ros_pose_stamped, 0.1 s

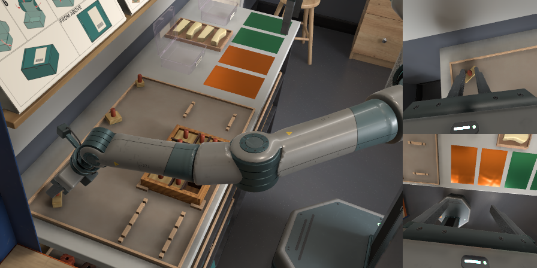R 482 -201 261, 0 0 -100, 0 -100 0, 128. L 839 623 55, 57 0 -82, 0 -100 0, 29. Base. Camera 251 1202 953, 25 -70 -66, -91 -40 8
right_pose: {position: {x: 0.4818, y: -0.2013, z: 0.2612}, orientation: {x: 1.000, y: 0.000, z: -0.001, w: 0.001}}
right_gripper: {position: 0.1280}
left_pose: {position: {x: 0.8390, y: 0.6231, z: 0.0548}, orientation: {x: -0.954, y: -0.002, z: -0.301, w: 0.000}}
left_gripper: {position: 0.0286}
base: {forward: 0.0000, left: 0.0000, turn_left: 0.000}

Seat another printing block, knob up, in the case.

right_pose: {position: {x: 0.4819, y: -0.2014, z: 0.2612}, orientation: {x: 1.000, y: 0.000, z: -0.001, w: 0.000}}
left_pose: {position: {x: 0.8392, y: 0.6234, z: 0.0548}, orientation: {x: -0.954, y: -0.002, z: -0.301, w: 0.000}}
